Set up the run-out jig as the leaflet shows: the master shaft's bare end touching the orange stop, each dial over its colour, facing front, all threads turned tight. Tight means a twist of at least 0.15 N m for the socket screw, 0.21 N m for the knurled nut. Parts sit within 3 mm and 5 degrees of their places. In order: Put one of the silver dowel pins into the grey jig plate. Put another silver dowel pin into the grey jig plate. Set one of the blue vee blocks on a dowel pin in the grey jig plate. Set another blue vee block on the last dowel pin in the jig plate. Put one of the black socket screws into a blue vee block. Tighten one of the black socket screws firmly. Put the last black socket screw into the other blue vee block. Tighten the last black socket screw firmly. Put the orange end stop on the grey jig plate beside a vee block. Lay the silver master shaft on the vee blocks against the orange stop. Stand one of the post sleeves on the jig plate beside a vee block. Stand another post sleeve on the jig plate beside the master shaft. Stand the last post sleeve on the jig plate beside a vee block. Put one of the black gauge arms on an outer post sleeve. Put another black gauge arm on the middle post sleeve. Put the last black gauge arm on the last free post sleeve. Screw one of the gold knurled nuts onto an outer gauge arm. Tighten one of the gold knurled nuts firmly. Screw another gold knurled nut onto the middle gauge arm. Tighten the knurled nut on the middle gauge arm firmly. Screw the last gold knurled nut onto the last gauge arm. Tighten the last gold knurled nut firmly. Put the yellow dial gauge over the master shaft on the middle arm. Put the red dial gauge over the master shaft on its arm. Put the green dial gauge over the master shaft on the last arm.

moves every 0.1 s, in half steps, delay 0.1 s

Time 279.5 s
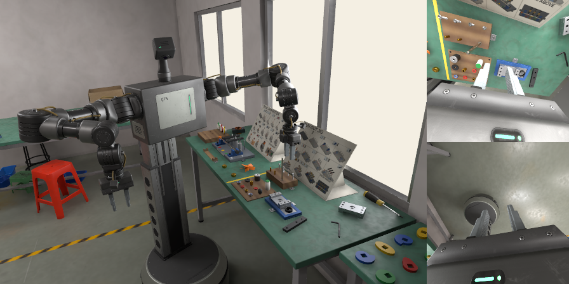C521 R403656481500600500411500454041e345571485 L585658564500600500530500404035e586567621

B540498455
R498496506 L498496508 B529498467
B517499480
R500496506
R502496506 L501496510
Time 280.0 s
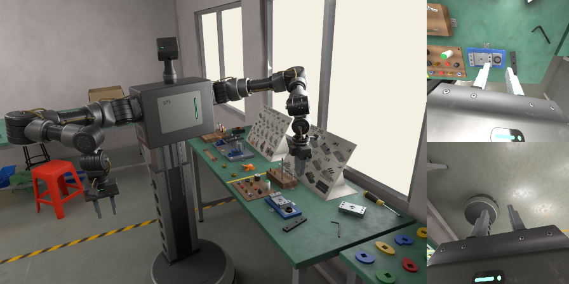C521 R396656474500600501407500463041e339571484 L585658537500600500519500402035e593567594

L500498508
hold
R500502496
hold
hold
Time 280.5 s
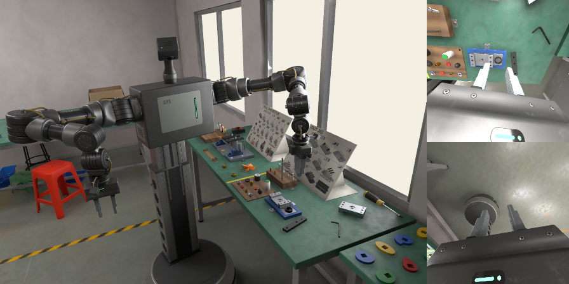C521 R396656474500600500407500463041e339571483 L585657538500600500519500402035e593567595

hold
hold
hold
L495500482500492500500
L488502461500482500500
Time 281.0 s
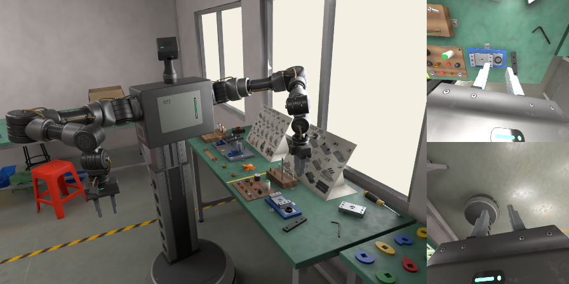C521 R396656475500600500407500463041e339571484 L585657537500600500521500402035e592567594

L481508435500470500500
L476520415500462500500
L474544411500460500500
L474568417500462500500
L481590435500470500500
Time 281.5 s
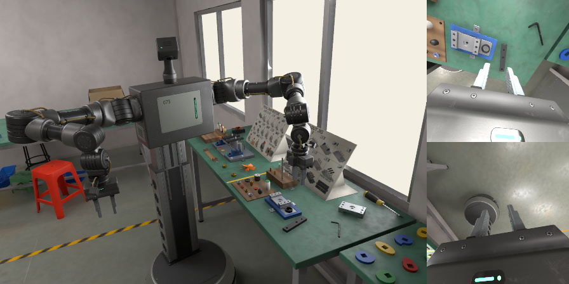C521 R396656474500600500407500463041e339571484 L579665518500600500549500413035e584575575

L488602455500480500500
L495604476500488498500
L498596490498494498500
L500574496e487544489
L500548500
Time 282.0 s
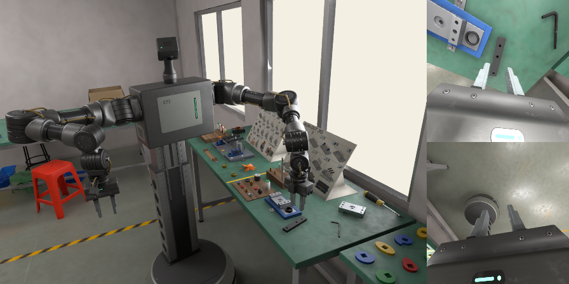C521 R396656474500600500407500463041e339571484 L577689512500600500558501419035e576591566

L500522500
hold
hold
hold
L500520502
L500544504500498500500
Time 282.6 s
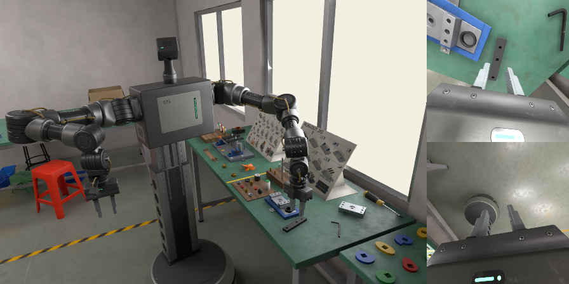C521 R396656475500600500407500463041e339571484 L577692512500600500558500419035e576593565

L500560506
L502560502
L500548500
L500534500500500500465
L500516500
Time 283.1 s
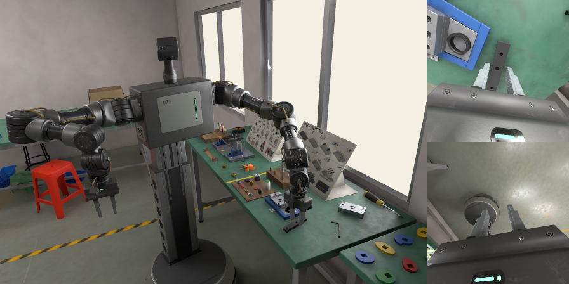C521 R396656474500600500407500463041e339571484 L577705512500600500559500419035e572603564

hold
hold
L500496500
L500480500
L500458500
